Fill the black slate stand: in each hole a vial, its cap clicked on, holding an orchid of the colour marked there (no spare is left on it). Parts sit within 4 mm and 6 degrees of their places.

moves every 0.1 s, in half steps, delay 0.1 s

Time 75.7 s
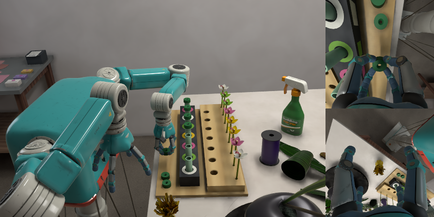C528 R466640429500600500519500598126t500427623i572500623m500572623r428500623e435610367 L491696528500600499427500432027t500519623i520500623m500478623r479500623e508649599

L547438527
L565464537m500514494
L573484541
L571496541
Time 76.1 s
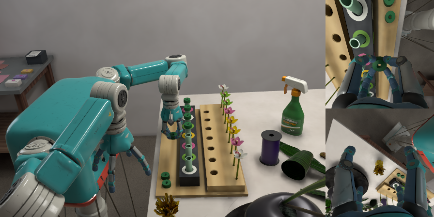C528 R466640429500600500519500598126t500427623i572500623m500572623r428500623e435610367 L501683534500600500427500432027t500519624i519500623m500479624r479500623e505640606

L554506533
L534510520
L516508510
L503502503
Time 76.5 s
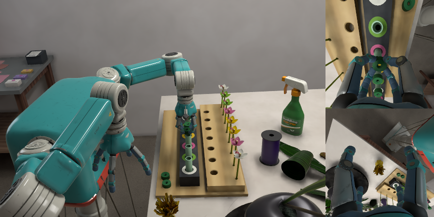C528 R466640429500600500519500598126t500427623i572500623m500572623r428500623e435610367 L514684541500600500427500432027t500519624i519500623m500479624r479500623e502640612

hold
hold
L498508498t500486493i480500490m500520490r517500492
L497520497t500481490i474500485m500527485r524500487
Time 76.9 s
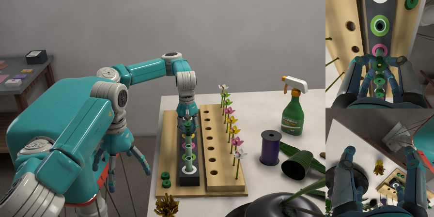C528 R466640429500600500519500598126t500427623i572500623m500572623r428500623e435610367 L514684541500600500427500432027t500519624i519500623m500479623r479500623e502640612

L497524497t500480489i473500484r524500486
L498524500m500527485
L498526500
L498530502t500480489i472500483m500528483r525500486
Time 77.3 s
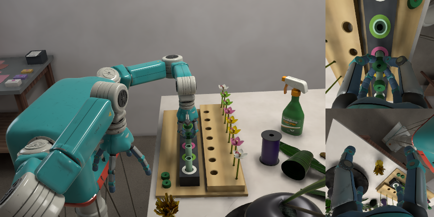C528 R466640429500600500519500598126t500427623i572500623m500572623r428500623e435610367 L514689541501600500427500432026t500518623i519500623m500479623r480500622e502643612

L498530502t500477487i469500480m500531481r528500483
Lt500476485i467500477m500534478r531500481
L500526502t500475484i466500476m500535477r533500479
hold
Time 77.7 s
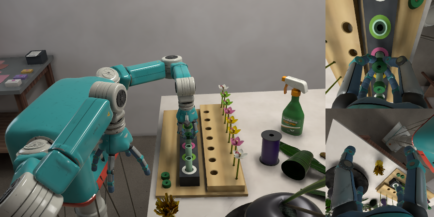C528 R465640429501600500519500598126t500427623i572500623m500572623r428500623e435610367 L514690540502600499427501432025t500518623i518500622m500479622r479500621e502644612

L499524504t500480489i473500484m500528484r526500486
L499510504t500493497i490500496m500511496r510500497
L500498502t500501500i501500500m500499500r499500500
L500496502t500502500i501500500m500498500r498500500
L498494502t500503500i502500500m500497500r497500500
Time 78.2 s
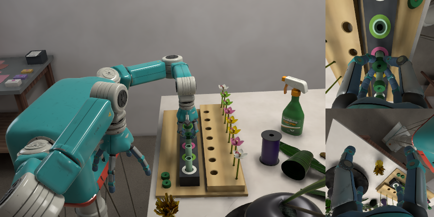C528 R466641429500600500519500598126t500427623i572500623m500572623r428500623e435610367 L514689541501600500427500432029t500520623i520500623m500477623r478500622e502643612

Lt500503500i503500500m500497500r496500500
L498490500t500507500i508500500m500494500r493500501
L498476500i507500500m500496500r495500501
L495462495i505500500r498500501
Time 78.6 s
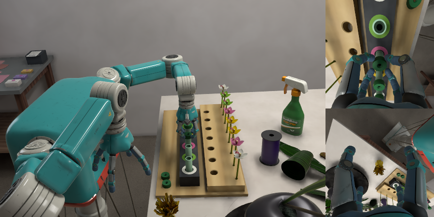C528 R466640429500600500519500598126t500427623i572500623m500572623r428500623e435610367 L514688541500600500427500432039t500525623i525500623m500473623r473500622e502643612

L476464470
L456476441
L444488424
L441496417
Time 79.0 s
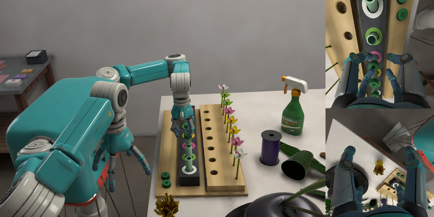C528 R466640429500600500519500598126t500427623i572500623m500572623r428500623e435610367 L508682532500600500427500432043t500528623i528500623m500472623r472500623e506640606

L439500414
L441504419
L445526426
L455552438
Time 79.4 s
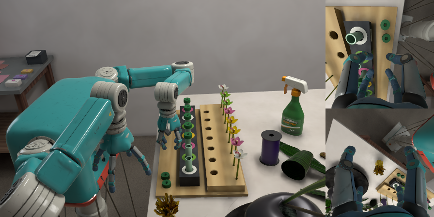C528 R466640429500600500519500598126t500427623i572500623m500572623r428500623e435610367 L495683513501600500427500432043t500528623i528500623m500472623r472500623e512641586

L472576463500500502500
L489586487
L496576499
L498554502
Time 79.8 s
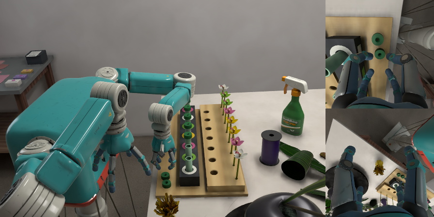C528 R466640429500600500519500598126t500427623i572500623m500572623r428500623e435610367 L490700507499600500427500432043t500528623i528500623m500472623r472500623e512651576

L498528500
hold
hold
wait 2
L500518502t500496500i496500500m500503500r504500500
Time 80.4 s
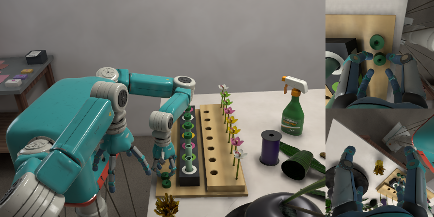C528 R466640429500600500519500598126t500427623i572500623m500572623r428500623e435610367 L490706506500600500427500432043t500528623i528500623m500472623r472500623e511655576

L499534504t500495500i495500500m500504500r505500500
L498524502t500495500m500504500r505500500
L498506500t500495500i495500500m500504500r505500500
Lt500495500i495500500m500504500r505500500
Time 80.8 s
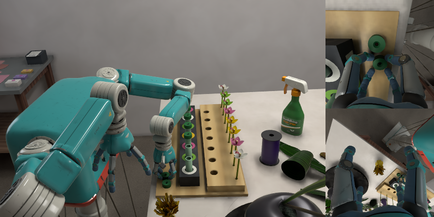C528 R466640429500600500519500598126t500427623i572500623m500572623r428500623e435610367 L490711507500600500427500432035t500524623i525500623m500475623r476500623e511658577

L498494502t500495500i495500500m500504500r505500500
L498472502t500499500i499500500m500504500r503500500
L500444500t500496498i494500497m500506498r506500497
L498422500t500492496i488500494m500512495r512500494
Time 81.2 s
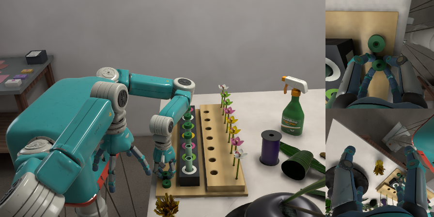C528 R466640429500600500519500598126t500427623i572500623m500572623r428500623e435610367 L490709507500600500427500432030t500520624i522500624m500477623r479500624e511657577

L500410502t500488494i483500492m500516492r517500491
L512408509
L527414518r516500493
L548440533
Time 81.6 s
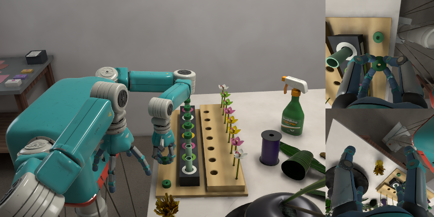C528 R466640429500600500519500598126t500427623i572500623m500572623r428500623e435610367 L491691507500600500427500432027t500519623i521500623m500479622r480500622e513646577

L566468544
L575486550
L571496547
L555506537
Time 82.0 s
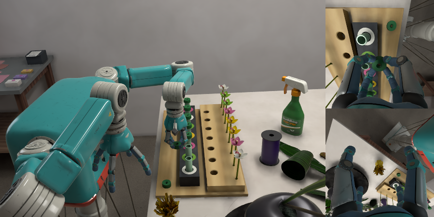C528 R466640429500600500519500598126t500427623i572500623m500572623r428500623e435610367 L504682516500600500427500432027t500519623i520500623m500479622r480500623e512641588

L535512524
L516508512
L503500503
hold
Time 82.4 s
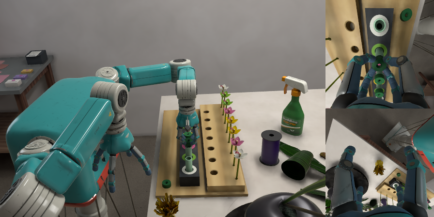C528 R466640429500600500519500598126t500427623i572500623m500572623r428500623e435610367 L513684522499600500427500432027t500519623i520500623m500479622r480500623e510642594

hold
L496510499t500483491i476500487m500524487r524500486
L495520497t500477486i468500479m500532479r532500478
L496524499i467500477m500532478r533500477
